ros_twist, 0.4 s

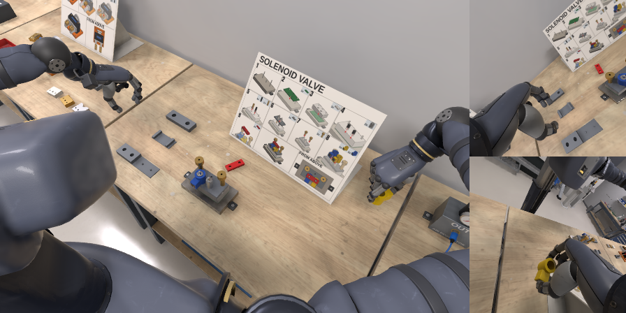R 460 -440 153, 0 -1 -100, -55 84 0, 30, tips 15 15 124, 15 74 125, 6 45 62, -10 43 56, -22 42 50. L 543 254 250, 0 0 -100, -86 50 0, 38, tips 16 -20 124, 24 -73 125, 6 -74 125, -10 -40 66, -21 -39 60. Base. Camera 22 -191 799, 59 16 -79, 23 -97 -3

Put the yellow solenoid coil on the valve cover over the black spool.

right_twist: {linear: {x: -0.023, y: 0.060, z: 0.031}, angular: {x: 0.00, y: -0.01, z: 0.72}}
right_gripper: {position: 0.015}
right_thumb: {thumb_x: 0.000, thumb_y: 0.000, thumb_z: 0.000}
right_index: {index_x: 0.000, index_y: 0.000, index_z: 0.000}
right_middle: {middle_x: 0.000, middle_y: 0.000, middle_z: 0.000}
right_ring: {ring_x: 0.000, ring_y: 0.000, ring_z: 0.000}
right_little: {little_x: 0.000, little_y: 0.000, little_z: 0.000}
left_twist: {linear: {x: 0.000, y: 0.000, z: 0.000}, angular: {x: 0.00, y: 0.00, z: 0.00}}
left_gripper: {position: 0.038}
left_thumb: {thumb_x: 0.000, thumb_y: 0.000, thumb_z: 0.000}
left_index: {index_x: 0.000, index_y: 0.000, index_z: 0.000}
left_middle: {middle_x: 0.000, middle_y: 0.000, middle_z: 0.000}
left_ring: {ring_x: 0.000, ring_y: 0.000, ring_z: 0.000}
left_little: {little_x: 0.000, little_y: 0.000, little_z: 0.000}
cmd_vel: {linear: {x: 0.000, y: 0.000}, angular: {z: 0.000}}
